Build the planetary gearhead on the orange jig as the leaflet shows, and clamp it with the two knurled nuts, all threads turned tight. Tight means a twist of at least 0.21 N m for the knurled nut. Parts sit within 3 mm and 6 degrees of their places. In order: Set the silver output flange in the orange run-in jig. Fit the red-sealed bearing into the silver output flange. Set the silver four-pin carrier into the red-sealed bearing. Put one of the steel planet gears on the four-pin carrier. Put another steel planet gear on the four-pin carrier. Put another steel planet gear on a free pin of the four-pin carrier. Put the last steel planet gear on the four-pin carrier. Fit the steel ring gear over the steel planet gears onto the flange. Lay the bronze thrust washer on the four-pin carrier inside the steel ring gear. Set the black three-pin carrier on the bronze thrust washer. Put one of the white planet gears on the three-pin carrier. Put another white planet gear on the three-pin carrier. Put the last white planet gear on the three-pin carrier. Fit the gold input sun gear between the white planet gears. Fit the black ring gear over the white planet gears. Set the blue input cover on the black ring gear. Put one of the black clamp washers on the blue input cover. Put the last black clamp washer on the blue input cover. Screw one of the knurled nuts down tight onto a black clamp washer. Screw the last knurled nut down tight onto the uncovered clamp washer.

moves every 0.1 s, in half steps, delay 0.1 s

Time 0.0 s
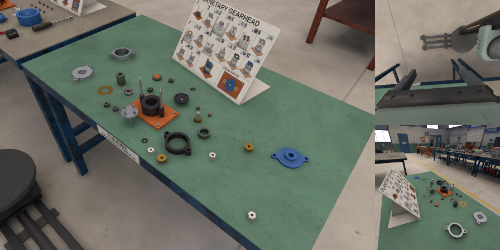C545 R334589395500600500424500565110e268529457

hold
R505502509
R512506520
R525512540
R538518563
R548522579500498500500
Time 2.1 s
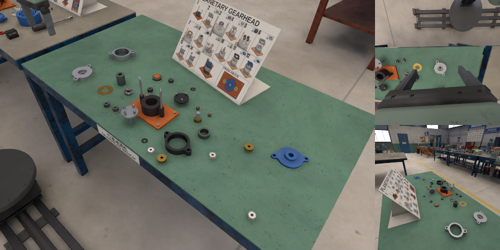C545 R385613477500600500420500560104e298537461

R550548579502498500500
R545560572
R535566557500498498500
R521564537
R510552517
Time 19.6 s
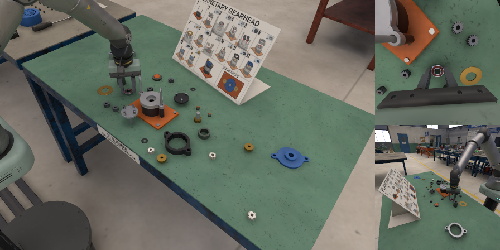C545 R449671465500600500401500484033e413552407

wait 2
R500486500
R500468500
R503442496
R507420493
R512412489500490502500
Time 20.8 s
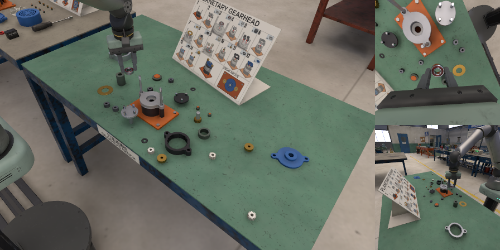C545 R454641459500600500407500463033e403542396

R533462468500474500500
R526478475500482500500
R528484473498482500500
R533488466500478500500
R540500457500474500500
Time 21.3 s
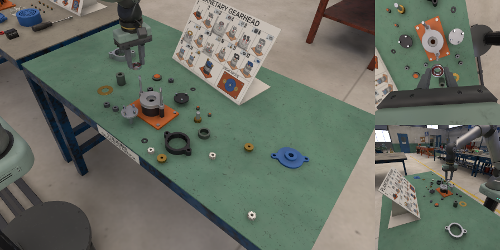C545 R464630449500600500420500441033e404542388

R547520452500470500500
R542552459500474500500
R528578469500484500500
R514578484500492500500
R507564493
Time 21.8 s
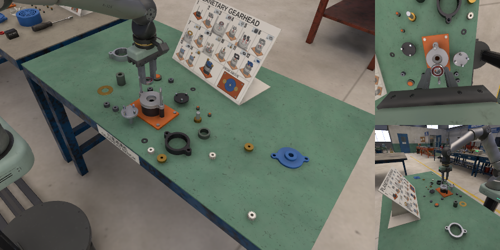C545 R474643439499600500434500425033e413548384

R502544498
R500526500
R500512500
R500506500
hold
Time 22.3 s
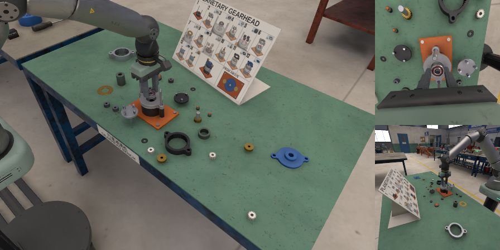C545 R474652438500600500434500425033e415551384

hold
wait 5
R500506500
R500512500
R500514500
R500514500
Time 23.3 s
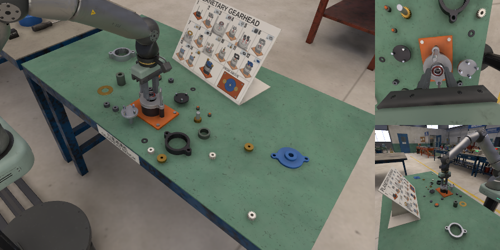C545 R474654438500600500434500425033e416551385

R500514500
R500512500
R500506500
R500502500
hold
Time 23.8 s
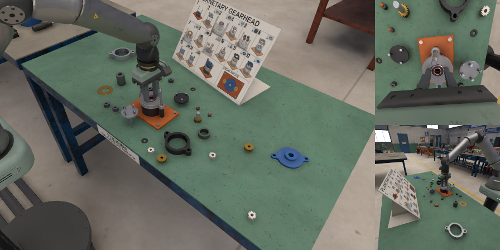C545 R474656438500600500434500425033e417552385

hold
R500502500500500500510
R500502500500500500509
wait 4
R496488497
R491474493500498500500
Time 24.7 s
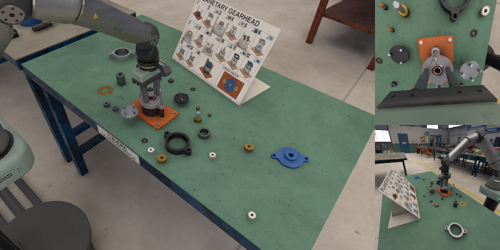C545 R474656438500600500434500425042e416552385

R469458476500490500500
R450454455500482500523
R437458445500480500500e431454460
R438476447500482500500
R453506461500488502500
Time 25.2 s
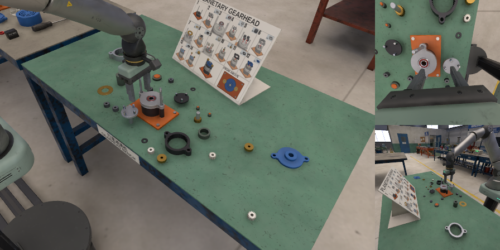C545 R463646428501600500444500417065e401541377

R471530476500492502500
R489536488
R495526495
R498516502
R500508502
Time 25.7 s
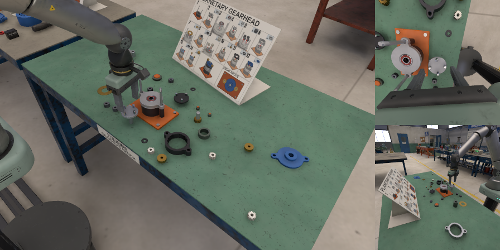C545 R457652424500600500449500414065e401541376

hold
hold
hold
R502510500
R502518500
R500524498
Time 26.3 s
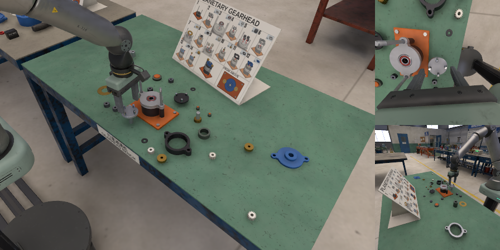C545 R457654424500600500449500414065e403542376

R498526498
R500524500
R500518502
R500510500
hold
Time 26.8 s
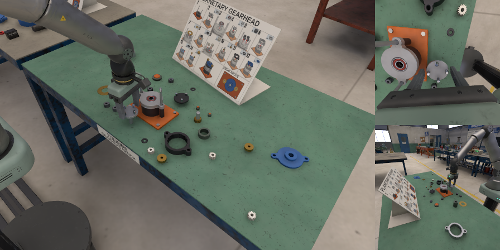C545 R457660424500600500449500414065e406544377

hold
R500500500500500500478
hold
hold
hold
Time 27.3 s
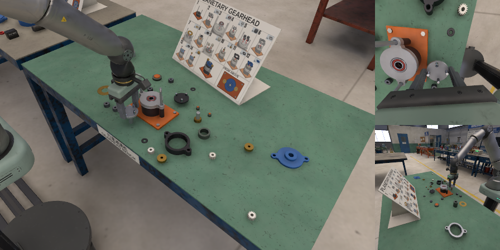C545 R457660424500600500449500414057e406544376

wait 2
R500486500
R502468502
R509440507500504500500
R518418515500508500500
R529418524500512500500
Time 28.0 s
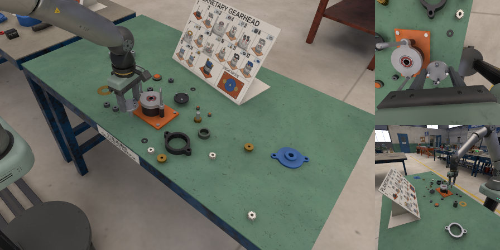C545 R459648425500600500446500416057e400540377

R536432531500512500500
R532454529500510500500
R525474522500508500500
R531480526500508500500
R540484534500508500500
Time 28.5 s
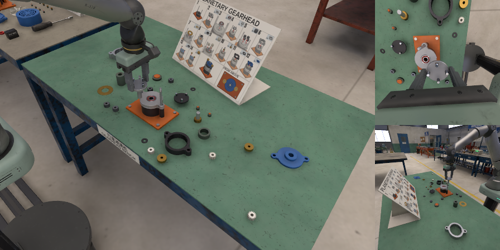C545 R468636433500600500438500421057e403542380

R536504531500508500500
R529522524
R516526514500502498500
R505522505
R500512500
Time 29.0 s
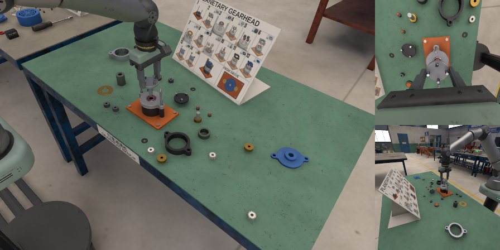C545 R474640438500600500435500424057e411547384

R500506500
R500502500
hold
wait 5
R500504500
R500510500
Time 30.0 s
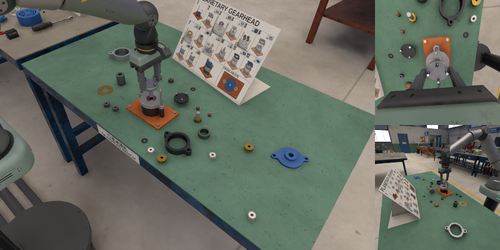C545 R474642438500600500435500424057e412548384

R500512500
R500510500
R500510500
R500510500
hold
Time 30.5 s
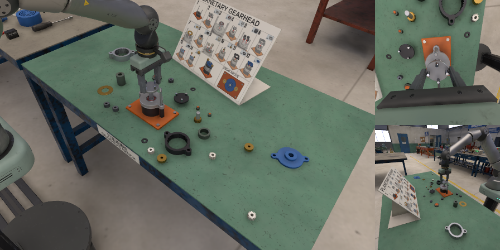C545 R474645438500600500435500424057e413549384

hold
hold
hold
R500512500e509506495
R500526500
R500532498
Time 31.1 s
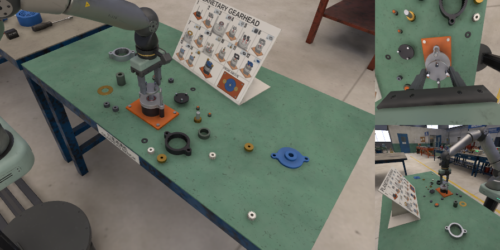C545 R474648438500600500435500424057e415550384

R498528500
R498522500
R500518500
R500512500
R500508500
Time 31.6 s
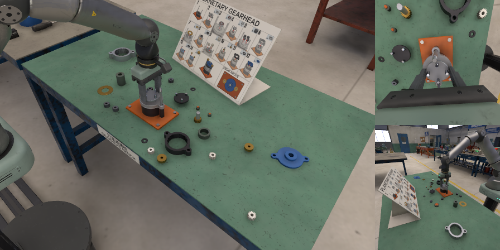C545 R474655438500600500435500424057e417552384

hold
hold
R500502500500500500510
R500502500500500500509
hold
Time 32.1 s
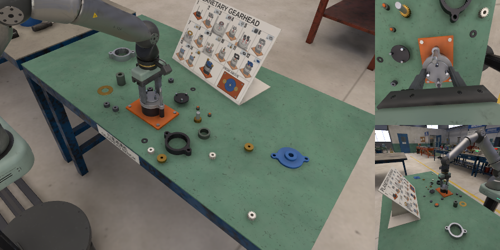C545 R474655438500600500435500424067e417552384

hold
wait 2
R500486500
R500468500
R494442499
R486422502
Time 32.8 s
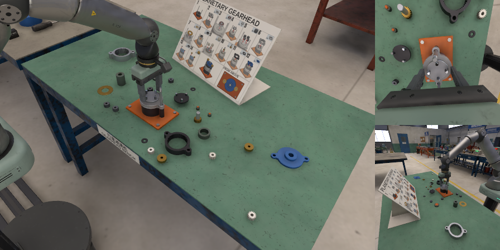C545 R474651438500600500435500424066e414549384

R463422507
R442438510
R424466512
R420492511500500502470
R438506508
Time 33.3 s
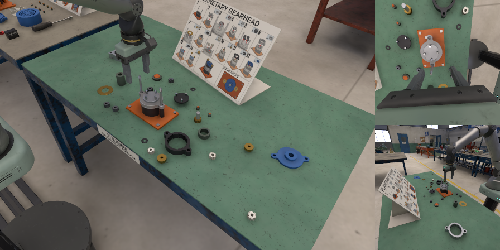C545 R462635440501600500435500424066e401540384

R459510507
R459514507
R448522509500502500500
R434540509
R428558511e491496507
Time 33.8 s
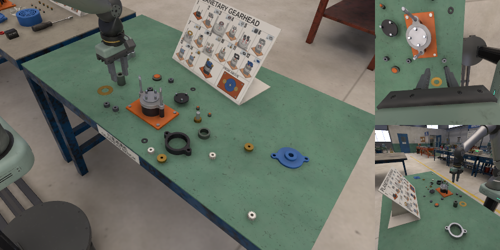C545 R447639443500600500435500424036e393536385

R436574510
R451584507
R469580506
R486566502
R494546501
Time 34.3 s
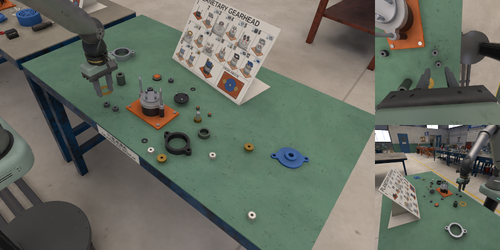C545 R432660445500600500434500425036e399539390

R498526500
R500514500
R500508500
hold
hold
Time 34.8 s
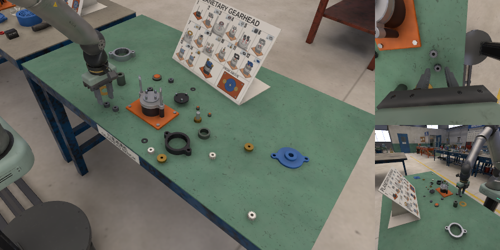C545 R431666445500600500434500425036e401541392

hold
R500510498
R500522498
R500526500
R500522500
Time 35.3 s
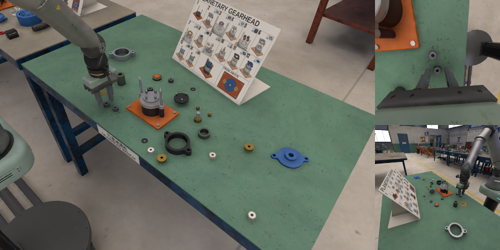C545 R432669445500600500434500425036e403542392

R500514500
hold
hold
R500498500500500500471
hold
R500500500
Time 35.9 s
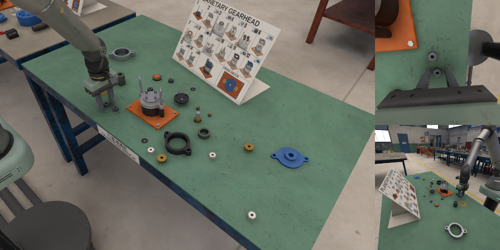C545 R431672445500600500434500424020e405543394

hold
hold
hold
R500486500
R502468498
R510440497
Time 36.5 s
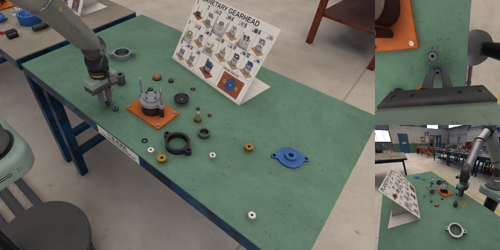C545 R432669445500600500434500425018e404543393

R521418497
R537410493
R554414489
R567424485
R573434484
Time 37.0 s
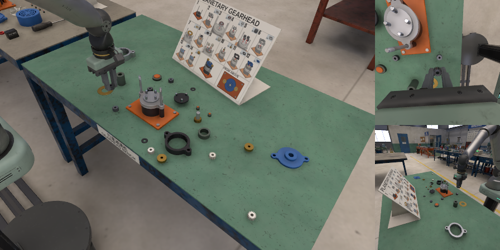C545 R443645442500600500434500424018e394536386

R567452485
R556468489e522512487
R542478491
R538484491
R556482489
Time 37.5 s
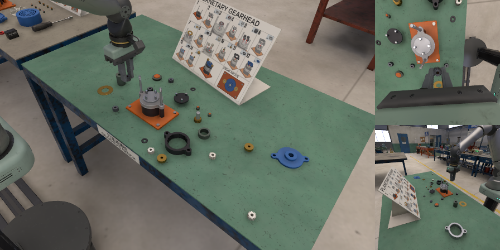C545 R458636439500600500434500425018e398539383

R579482484
R585502483
R575528484
R552550489
R527558494
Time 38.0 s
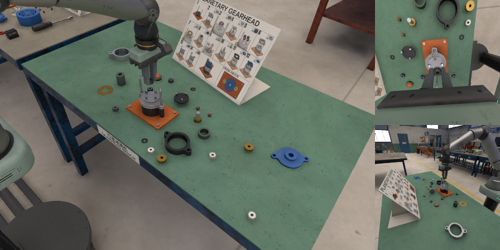C545 R477640435499600500434499424018e412548382

R510546499
R502528500
R498514500
R500508500
hold
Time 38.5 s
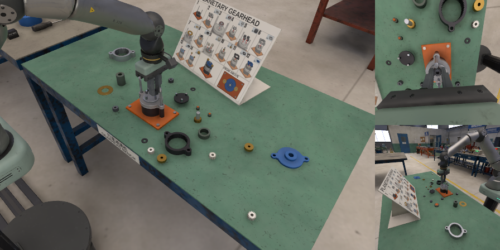C545 R479648434500600500434500424018e415551382

hold
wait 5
R498506500
R498512500
R500514500
R500512500
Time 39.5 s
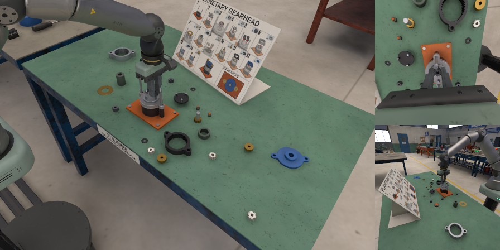C545 R478649435500600500434500424018e416551382

R500512500
R500514500
R500514500
R500512500
hold
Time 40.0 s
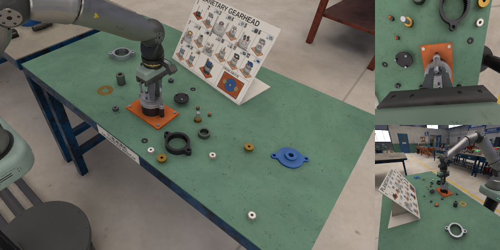C545 R479653435500600500434500425018e417553383

hold
hold
R500502500
R500502500500500500510
R500502500500500500507
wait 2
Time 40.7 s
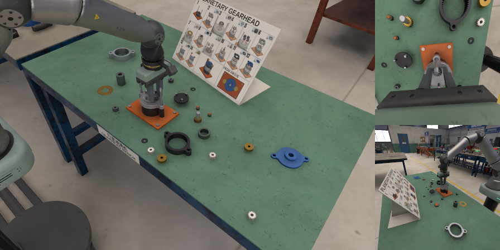C545 R479653435500600500434500425028e418553383

hold
hold
R500486500
R498468500
R486446500
R471434504e461468491
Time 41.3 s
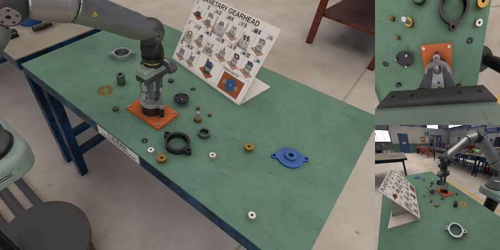C545 R478649435500600500434500425025e414550382

R444446509
R424470508
R426488508
R445500507500500500511
R457508506
